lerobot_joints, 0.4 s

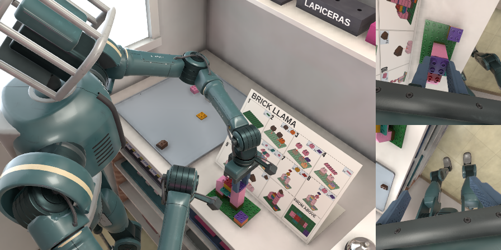R joints 50 38 -59 132 -106 97 -95, 297 -77 215, -7 26 -96, -5 -96 -26, 110. L joints 70 23 -86 87 -108 85 18, 474 76 125, 0 0 -100, -71 -70 0, 31. Torso joints 491. Base. Camera 347 -661 1120, -3 70 -71, 100 3 -1
{"right_j1.pos": 49.7, "right_j2.pos": 38.1, "right_j3.pos": -59.4, "right_j4.pos": 132.1, "right_j5.pos": -105.9, "right_j6.pos": 97.4, "right_j7.pos": -95.0, "right_grip.pos": 100, "left_j1.pos": 69.8, "left_j2.pos": 23.4, "left_j3.pos": -86.2, "left_j4.pos": 86.7, "left_j5.pos": -108.4, "left_j6.pos": 84.6, "left_j7.pos": 18.1, "left_grip.pos": 28, "t1.pos": 491.4, "forward.pos": 0.0, "left.pos": 0.0, "turn_left.pos": 0.0}

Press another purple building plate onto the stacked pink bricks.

{"right_j1.pos": 49.8, "right_j2.pos": 38.0, "right_j3.pos": -59.4, "right_j4.pos": 131.8, "right_j5.pos": -105.8, "right_j6.pos": 97.4, "right_j7.pos": -95.2, "right_grip.pos": 100, "left_j1.pos": 68.7, "left_j2.pos": 23.2, "left_j3.pos": -86.8, "left_j4.pos": 85.5, "left_j5.pos": -109.2, "left_j6.pos": 83.3, "left_j7.pos": 17.5, "left_grip.pos": 0, "t1.pos": 490.8, "forward.pos": -0.1, "left.pos": -0.2, "turn_left.pos": 0.0}
